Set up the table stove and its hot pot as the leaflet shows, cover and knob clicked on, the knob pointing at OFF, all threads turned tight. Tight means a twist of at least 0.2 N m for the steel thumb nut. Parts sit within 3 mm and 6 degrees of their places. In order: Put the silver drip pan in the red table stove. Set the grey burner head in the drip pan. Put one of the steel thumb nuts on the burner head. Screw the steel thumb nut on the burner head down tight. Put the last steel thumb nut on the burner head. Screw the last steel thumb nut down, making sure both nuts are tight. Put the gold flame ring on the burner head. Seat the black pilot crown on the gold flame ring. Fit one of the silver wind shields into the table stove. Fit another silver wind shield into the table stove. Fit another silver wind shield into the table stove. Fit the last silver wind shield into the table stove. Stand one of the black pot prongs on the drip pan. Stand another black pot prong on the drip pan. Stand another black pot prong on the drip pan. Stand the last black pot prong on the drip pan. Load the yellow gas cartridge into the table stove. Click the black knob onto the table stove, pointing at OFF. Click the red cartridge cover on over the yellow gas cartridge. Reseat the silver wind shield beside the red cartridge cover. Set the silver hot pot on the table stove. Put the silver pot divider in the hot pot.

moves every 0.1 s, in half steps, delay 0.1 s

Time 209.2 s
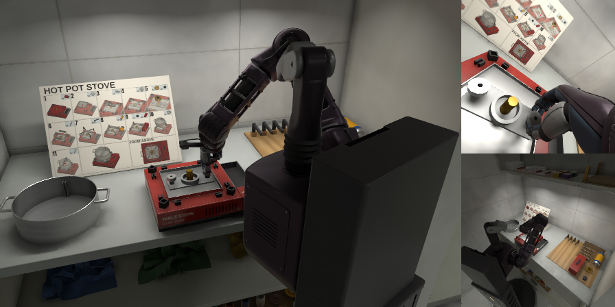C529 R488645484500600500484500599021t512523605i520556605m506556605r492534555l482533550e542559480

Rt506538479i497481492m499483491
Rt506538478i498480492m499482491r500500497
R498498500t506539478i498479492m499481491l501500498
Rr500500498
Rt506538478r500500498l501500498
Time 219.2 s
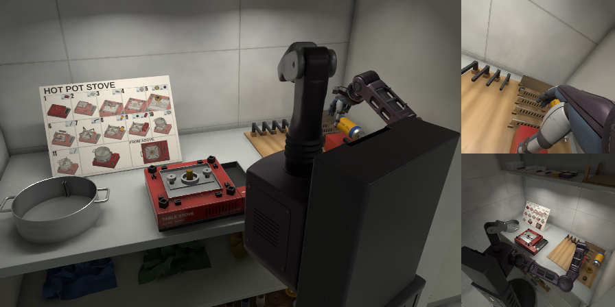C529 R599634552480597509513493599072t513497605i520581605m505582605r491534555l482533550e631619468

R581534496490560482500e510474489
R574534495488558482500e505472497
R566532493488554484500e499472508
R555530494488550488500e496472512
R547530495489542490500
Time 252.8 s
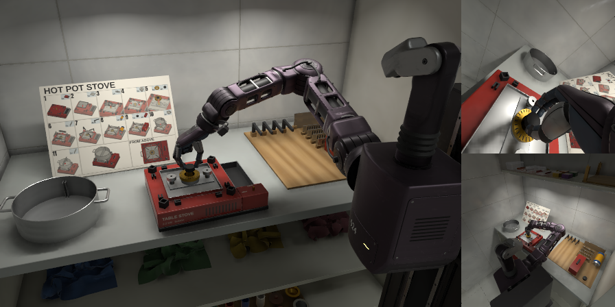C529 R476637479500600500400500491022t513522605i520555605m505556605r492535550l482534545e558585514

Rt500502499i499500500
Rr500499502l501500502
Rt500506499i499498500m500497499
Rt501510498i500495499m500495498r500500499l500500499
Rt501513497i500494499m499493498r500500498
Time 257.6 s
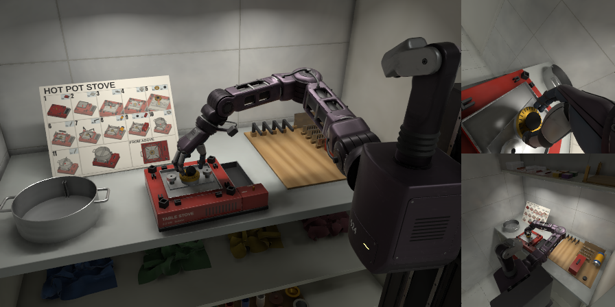C529 R477640479495599509415500447043t513511605i520567606m506567606r492534555l482533550e559592516

R504500497516472512500
R504502497514472513500
R502500496514470513500
R504500495514470513500
R504500495513472515500
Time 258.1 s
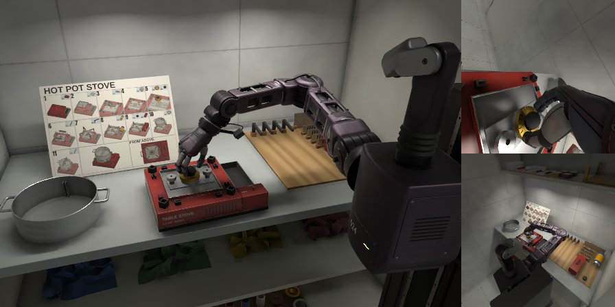C529 R478640479478596520434500425043t513511605i520567606m506567606r492534555l482533550e561598518

R504500497511472514500
R503500499510472516500
R503500499510470516500
R504502497509470518500
R505502498508472517500
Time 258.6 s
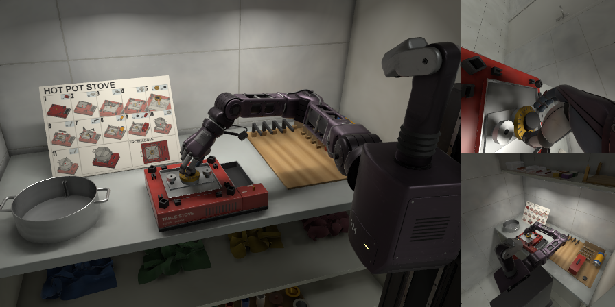C529 R478640479460589520455500411043t513511605i520567606m506567606r492534555l482533550e562617519

R504502500506474516500
R503504499506480511500
R501506498504488506500
R501502498503494504500
R501500498
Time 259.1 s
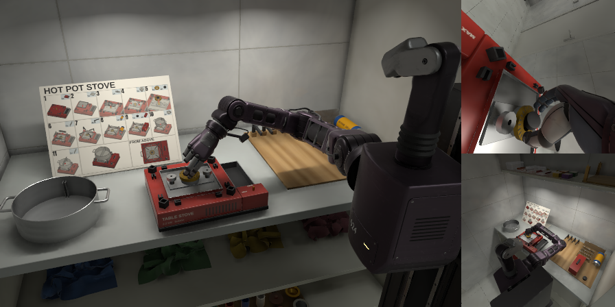C529 R478641478447583516472500404043t513511605i520567606m506567606r492534555l482533550e563626517

R501500498500500500500
hold
hold
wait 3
R499500497t500511500i500495500m500494500
R500502500
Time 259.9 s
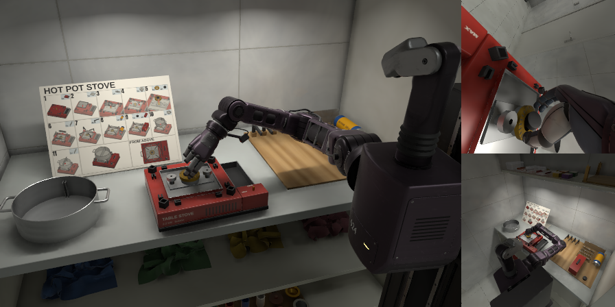C529 R478641479447583516472500404041t513513605i520566606m506566606r492534555l482533550e563626517

R500502500t500505500i500494500m500494500
Rt500503500i500494500m500494500
Rt500502499i500497499m500498499
Rt501509498i500496499m500496499r500500499l501500499
Rt501514497i500494499m499494498r500500497l501500498
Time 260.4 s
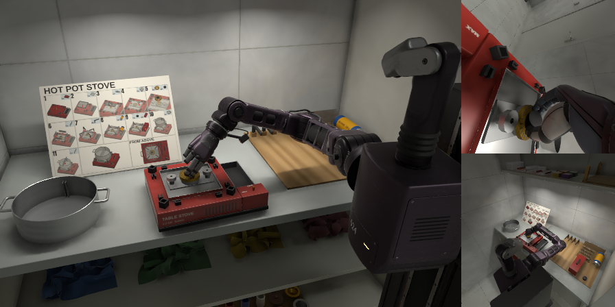C529 R478642479447583516472500404025t513521604i520558605m506559605r492534555l482533549e563627517

Rt501515496i499493499m499493498
Ri499493498l501500498
Ri499493498r500500498l501500498
Rt500512497r500500498
R499498497t500508498i500496499m501496499r500500498l500500498
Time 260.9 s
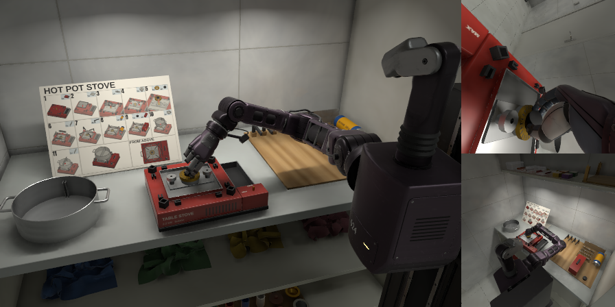C529 R478642479447583516472500404021t513523604i520557605m505558605r492534551l483533546e563627517

R499490497r499500498l500500498
R499484497t500507498r499500498
R499480497500500496500t500506499m500497499r500501498l500501499
R499480497498500490500i499497500
R496486498493498481500t500506499r500501499e496400509
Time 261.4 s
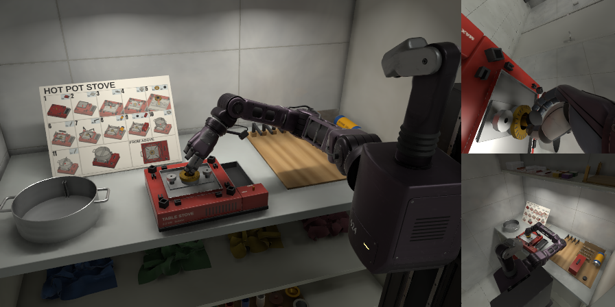C529 R478638479449585515472501404023t513522604i520557605m506558605r492535549l482533544e562621518

R495494502490500473500l500501500
R493496506490502469500t500505499i499498499m500498499r499501500
R492496503492502470500t500504499r500500501l500500501
R492498498489500471500
R491498500489500471500r500500502
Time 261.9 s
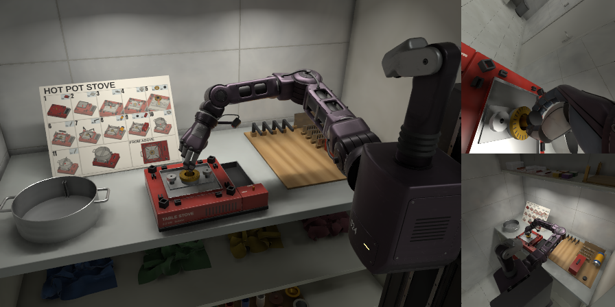C529 R477637479473596508472500404023t512522604i519557605m506558605r492535549l482534545e557591515

R494498499490500469500t501507498i500497499m500497499r500500501
R494498499490500469500t501509498i500496499m500496499r500500499
R494498499489500471500t501512497i500494499m500495499l500501499
R494498499490500473500t501510498i499495499r500500498
R496498500494500480500r500501498l500501498
